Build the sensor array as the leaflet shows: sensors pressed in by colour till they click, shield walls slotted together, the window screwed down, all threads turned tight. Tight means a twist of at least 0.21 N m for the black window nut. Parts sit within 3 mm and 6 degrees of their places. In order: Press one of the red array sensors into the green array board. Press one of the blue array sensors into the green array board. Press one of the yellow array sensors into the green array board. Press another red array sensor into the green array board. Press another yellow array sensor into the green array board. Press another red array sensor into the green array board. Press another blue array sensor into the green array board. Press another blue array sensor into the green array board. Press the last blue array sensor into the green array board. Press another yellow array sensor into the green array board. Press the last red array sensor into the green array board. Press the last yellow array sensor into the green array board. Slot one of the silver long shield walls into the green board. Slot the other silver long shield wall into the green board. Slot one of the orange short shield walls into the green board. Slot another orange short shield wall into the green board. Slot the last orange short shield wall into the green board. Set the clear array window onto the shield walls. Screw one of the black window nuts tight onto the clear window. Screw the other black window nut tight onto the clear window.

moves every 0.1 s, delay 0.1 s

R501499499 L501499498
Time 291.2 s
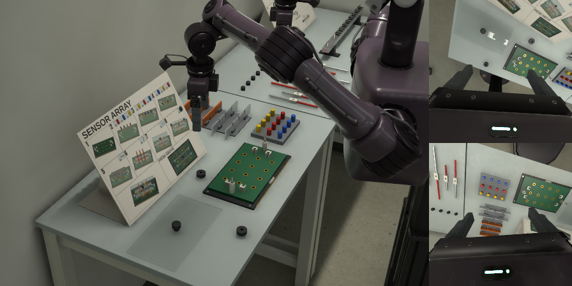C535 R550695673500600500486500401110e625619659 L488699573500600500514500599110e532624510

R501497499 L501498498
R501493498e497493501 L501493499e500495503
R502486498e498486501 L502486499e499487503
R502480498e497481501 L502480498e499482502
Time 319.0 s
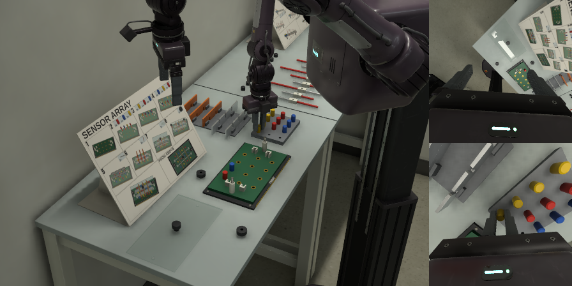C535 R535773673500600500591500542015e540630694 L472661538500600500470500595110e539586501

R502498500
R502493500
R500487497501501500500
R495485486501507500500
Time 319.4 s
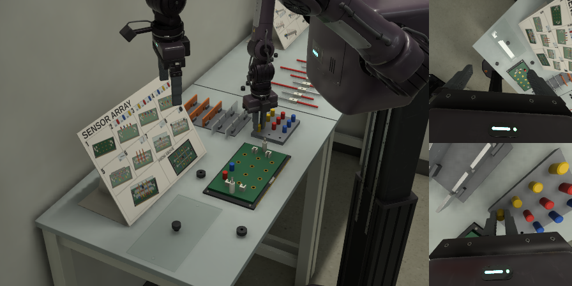C535 R535771674500600500591500542015e541628695 L472661538500600500470500595110e539586501

R490487473500515500500
R486492461500522500500
R482496453500526500500
R481498451500527500500
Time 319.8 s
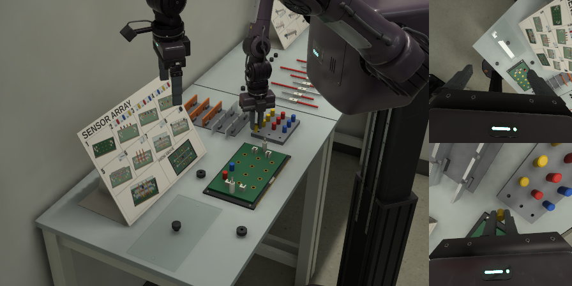C535 R530767660500600500599500517015e539631694 L472661538500600500470500595110e539586501

R480498451500527500500
R481498451500527500500
R482499452500527500500
R484501458500524500500e479532486
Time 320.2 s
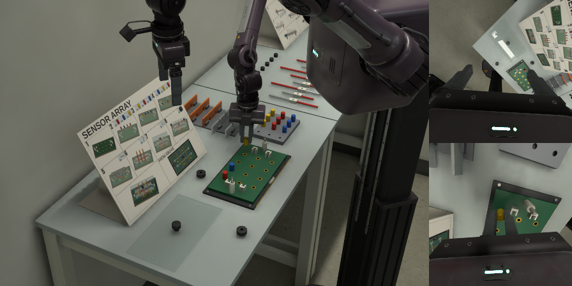C535 R521766639500600500597500476015e533645691 L472661538500600500470500595110e539586501

R488504467500519500500
R493506481500511500500
R499507494
R502504500
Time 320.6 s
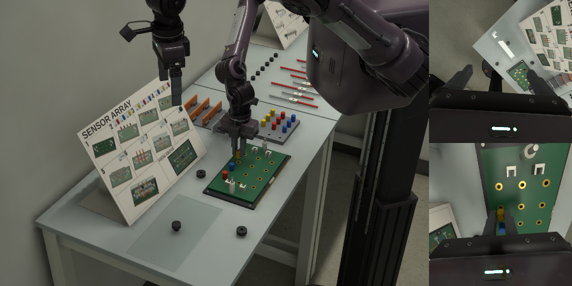C535 R516768627500600500589500454015e528653687 L472661538500600500470500595110e539586501

hold
hold
hold
R501502499
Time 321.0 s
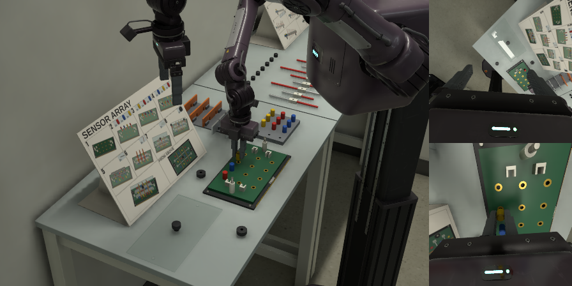C535 R516769627500600500589500454015e528653687 L472661539500600500470500595110e539586501

R501505500
R502504500
R503501499
R501500499
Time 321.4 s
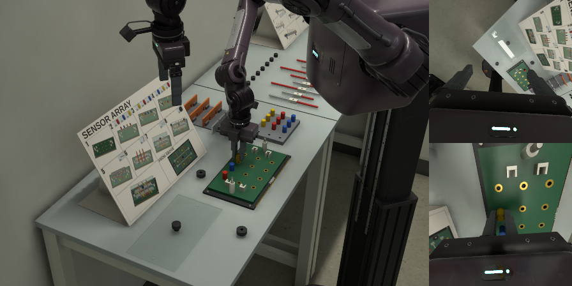C535 R516771627500600500589500454015e528654686 L472661538500600500470500595110e539586501

R499500499
R500500500
R501500501
R502501501
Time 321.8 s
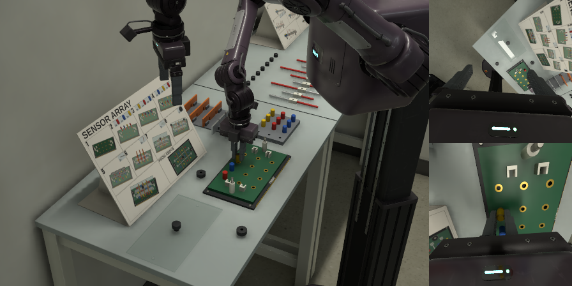C535 R516771627500600500589500454015e528654686 L472661538500600500470500595110e539586501

R502502500
R501501499
hold
hold
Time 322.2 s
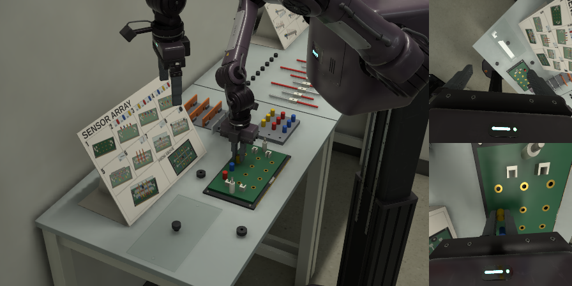C535 R516772628500600500589500454015e527654686 L472661538500600500470500595110e539586501

R501502499
R501505499
R501506500
R501508500
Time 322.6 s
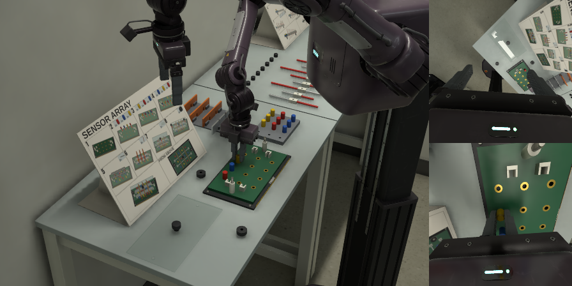C535 R516772627500600500589500454015e527655686 L473661538500600500470500595110e539586501

R501508500
hold
R501504500
R501500500
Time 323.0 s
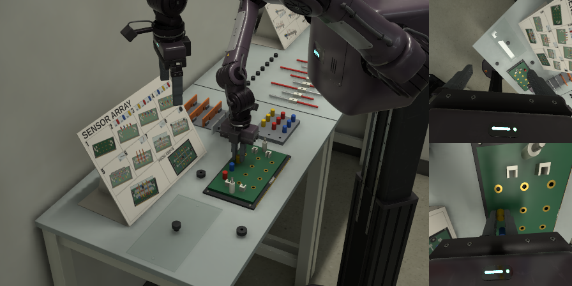C535 R516772627500600500589500455015e527655686 L472661538500600500470500595110e539586502

R501499500501501500500
hold
hold
hold
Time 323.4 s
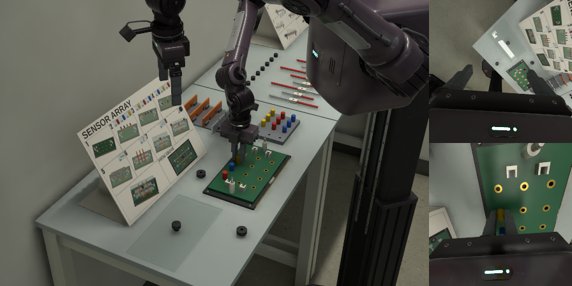C535 R516772627500600500589500454015e527655686 L472661538500600500470500595110e539586501

R501499500500500500516
hold
hold
R501499499
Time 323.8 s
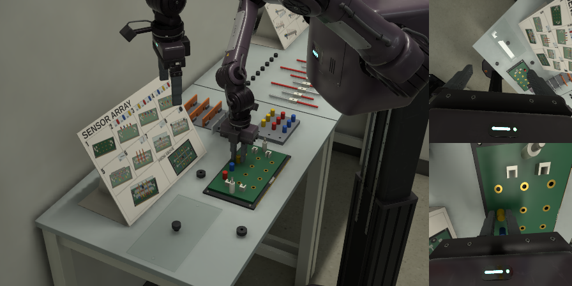C535 R516772628500600500589500454031e528654686 L472661538500600500470500595110e539586501

R501497499
R502488500501499500500
R505478505501497500500
R514477518500491500500
